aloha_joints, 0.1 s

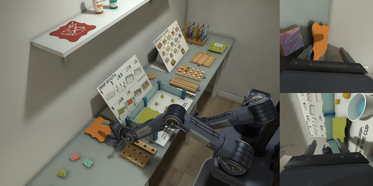R joints -93 75 -48 114 71 -34 -94, 477 98 120, 98 1 -22, -22 1 -98, 69. L joints -1 64 -29 71 -26 -30 -65, 781 320 40, 94 1 -34, 34 0 94, 93. Torso joints 470. Base. Camera 121 834 1097, 43 -58 -69, -83 -55 -6
[-0.009, 1.111, -0.498, 1.243, -0.459, -0.518, -1.137, 0.84, -1.625, 1.310, -0.833, 1.983, 1.233, -0.591, -1.647, 0.63, 0.470, 0.000, 0.000, 0.000]

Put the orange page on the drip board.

[-0.010, 1.105, -0.499, 1.254, -0.460, -0.522, -1.138, 0.48, -1.590, 1.164, -0.838, 2.024, 1.247, -0.588, -1.715, 0.29, 0.470, 0.000, 0.000, 0.000]
